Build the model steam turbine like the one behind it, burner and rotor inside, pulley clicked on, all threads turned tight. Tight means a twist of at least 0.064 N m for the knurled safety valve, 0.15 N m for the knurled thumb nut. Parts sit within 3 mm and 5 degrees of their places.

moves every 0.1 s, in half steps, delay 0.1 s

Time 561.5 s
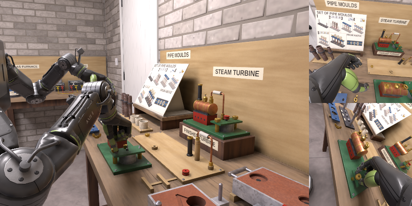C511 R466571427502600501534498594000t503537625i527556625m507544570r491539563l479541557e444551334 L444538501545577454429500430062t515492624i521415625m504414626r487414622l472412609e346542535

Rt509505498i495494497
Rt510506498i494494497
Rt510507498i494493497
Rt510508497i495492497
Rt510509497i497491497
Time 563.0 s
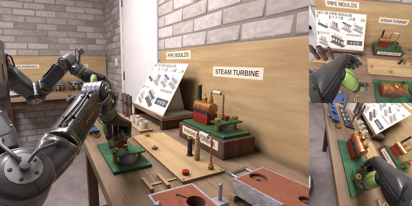C511 R466571427501600501534498594008t503530625i527562626m507544570r491539563l479541557e444551334 L444538501545577454429500430062t515492624i521415625m504414626r487414622l472412609e346542535

Rt508510499i495490498
Rt508509499i495490498
Rt508505500i495493498
Rt509505499
Rt510505499i495494497
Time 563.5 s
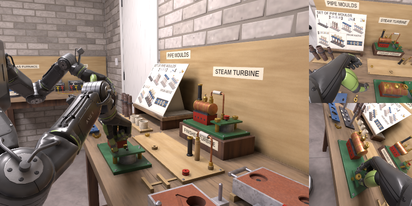C511 R466571427501600501534498594000t503536624i527556626m507544570r491539563l479541557e444551334 L444538501545577454429500430062t515492624i521415625m504414626r487414622l472412609e346542535

Rt511506498i495494497
Rt511507498i495494497
Rt511507498i495493497
Rt511508498i495492497
Rt510509497
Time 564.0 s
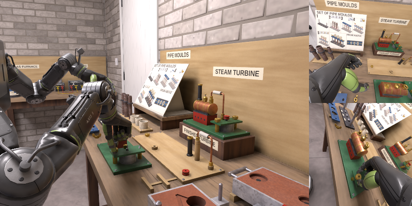C511 R466571427501600501534498594004t508533624i521560626m507544570r491539563l479541557e444551334 L444538501545577454429499430062t515492624i521415625m504414626r487414622l472412609e346542535

Rt508510497
Rt503498500i498502500
Rt502495500i499505500
Rt500495500
Rt494498500i505502500
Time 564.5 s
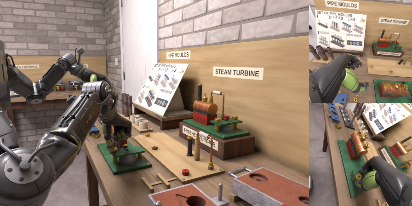C511 R466571427502600501534498594011t516528625i515564626m507544570r491539563l479541557e444551334 L444538501545577454429500430062t515492624i521415625m504414626r487414622l472412609e346542535

Rt488502500i511498500
Rt486506500i513494500
Rt490508499i509493499
Rt498509500i502492499
Rt505510499i496491498
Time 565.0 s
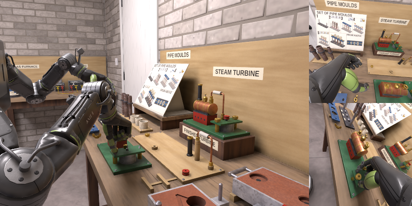C511 R466571427501600501534498594004t501533624i529560625m507544570r491539563l479541557e444551334 L444538501545577454429500430062t515492624i521415625m504414626r487414622l472412609e346542535

Rt508510499i494490498
Rt509505499i496493498
Ri496494498
Rt509505499i496494497
Rt510506499i495494497
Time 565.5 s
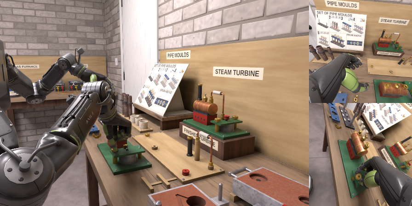C511 R466571427502600501534498594000t504536624i526557626m507544570r491539563l479541557e444551334 L444538501545577454429500430062t515492624i521415625m504414626r487414622l472412609e346542535

Rt511506498i495493497
Rt511507498i495493497
Rt511508497i495492497
Rt511509497i496491497
hold
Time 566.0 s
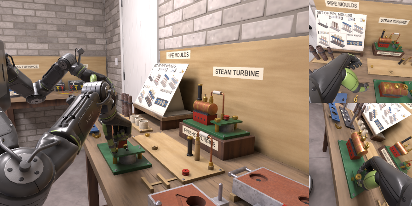C511 R466571427501600501534498594005t508532624i519561626m507544570r491539563l479541557e444551334 L444538501545577454429499430062t515492624i521415625m504414626r487414622l472412609e346542535

Rt506498500i498501500
Rt506495501i499504500
R494498499t505495500i499505499
Rt498497500i503503499
Rt490500500i509500500
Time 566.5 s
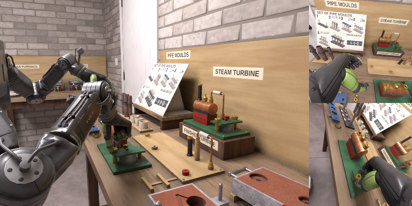C511 R466571427502600501534498594011t516528625i515565626m507544570r491539563l479541557e444551334 L444537501545577454429500430062t515492624i521415625m504414626r487414622l472412609e346542535

Rt486504500i513496500
Rt487507500i511493500
Rt495508500i505492500
Rt503510500i498491499
Rt508511499i495490498
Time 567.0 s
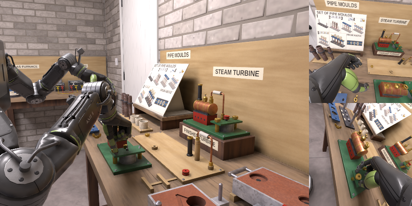C511 R466571427501600501534498594002t501534625i529558625m507544570r491539563l479541557e444551334 L444538501545577454429500430062t515492624i521415625m504414626r487414622l472412609e346542535

Rt509507500i495493498
Rt509505499
Rt509505499i496494498
Rt509506498i495494497
Rt510506498i495494497
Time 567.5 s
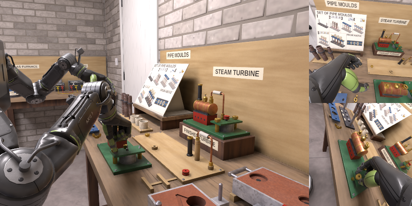C511 R466571427501600501534498594001t505535625i526557626m507544570r491539563l479541557e444551334 L444538501545577454429500430062t515492624i521415625m504414626r487414622l472412609e346542535

Rt511507498i495493497
Rt511508498i495493497
Rt511509497i495492497
Rt511509497
Rt508509497
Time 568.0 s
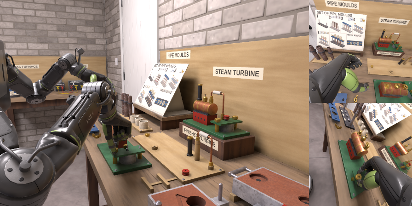C511 R466571427502600501534498594005t509532624i518561626m507544570r491539563l479541557e444551334 L444538501545577454429500430062t515492624i521415625m504414626r487414622l472412609e346542535

Rt506504499i500495499
Rt505497500i499502500
Rt506495501i499505500
Rt504496500
hold
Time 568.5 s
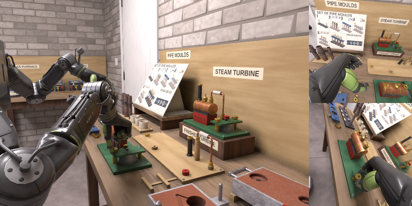C511 R466571427502600501534498594010t515529624i515564626m507544570r491539563l479541557e444551334 L444538501545577454429500430062t515492624i521415625m504414626r487414622l472412609e346542535

Rt499499500
hold
Rt500501500
Rt499500500i500501500m499500502r500500502l500499501
Rm499499503l499499502
Rt499499500i500502500m499500502l500500502
Rt500498500i500502500m500500502r499501501l500500501
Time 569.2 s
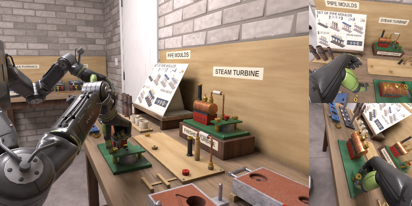C511 R466571427502600501534498594013t515527624i515567626m506543573r491539565l479540558e444551334 L444538501545577454429500430062t515492624i521415625m504414626r487414622l472412609e346542535

Rl500499501
R498500498
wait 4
R500500500
hold
hold
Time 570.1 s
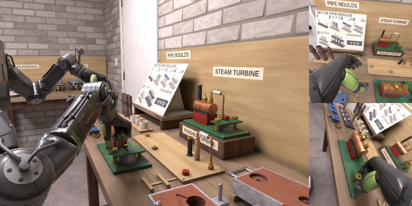C511 R466572427501600501534498594016t515525624i515568626m506543574r490540566l478539560e444551334 L444538501545577454429500430062t515492624i521415625m504414626r487414622l472412609e346542535

R498500498
hold
hold
R498502498
hold
R498498498i500501499
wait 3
Ri500500501
hold
Rt500505500i500497500
Ri500495500
Rt500505500i500495500
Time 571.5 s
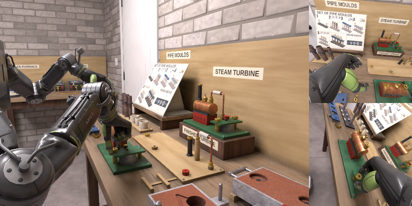C511 R466572427502600501534498594015t515526624i515569626m506543574r490540566l478539560e444551334 L444538501545577454429500430062t515492624i521415625m504414626r487414622l472412609e346542535

Rt500504500i500495500
Rt500504500i500494500
Rt500499500i500494500
Rt500502499i500497499
Rt500508498i501493498m500500499r500500499l501500499
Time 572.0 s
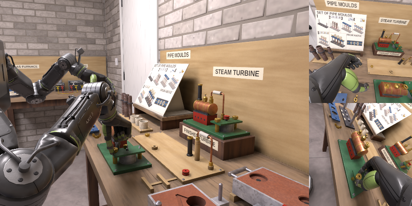C511 R466572427502600501534498594008t515529625i515562626m506543574r490540566l478539560e444551334 L444538501545577454429500430062t515492624i521415625m504414626r487414622l472412609e346542535

R498502498t501513497i502489496m500500497r500500497l501500497
R498502498t501514496i502488496
R498504498t501515496i502487496m500500497r500500497l501500497
Rm500500497r500500497l501501497
R498502498m500500497
Rm500500497r500500497l500500498
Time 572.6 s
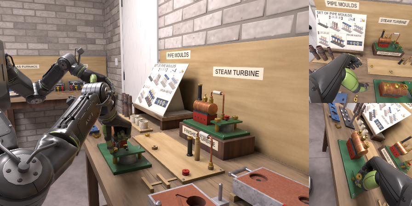C511 R466572427502600502534498594006t515531624i515561625m506544570r490540561l479540555e444551334 L444538501545577454429500430062t515492624i521415625m504414626r487414622l472412609e346542535

Rm500500497r500501497l500500498
hold
Rm500500497r500501498l500501498
hold
hold
Rm500501498r500501499l500501499
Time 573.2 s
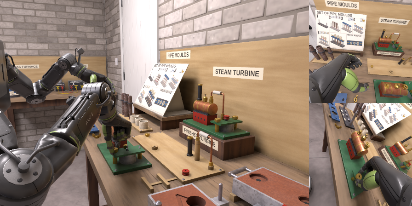C511 R466572427502600502534498594006t515531625i515561625m507544565r490541557l478541552e444551334 L444538501545577454429500430062t515492624i521415625m504414626r487414622l472412609e346542535

hold
hold
Rr499501499
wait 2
R498502498500508500500
R498502498500520500500
R498500498500528500500
R500502498500530500500
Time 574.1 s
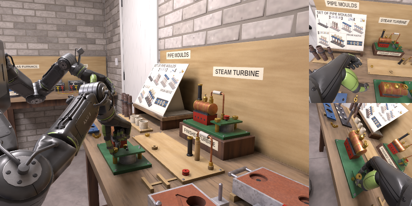C511 R466572427502600502543498590007t514531624i515561625m507545563r490542556l478542551e443552334 L444538501545577454429500430062t515492624i521415625m504414626r487414622l472412609e346542535

R500502500500532500500
R498502498500532500500
R500500498500528500500t506514496r500501500
R500502498500518500500
R498498498500498500500
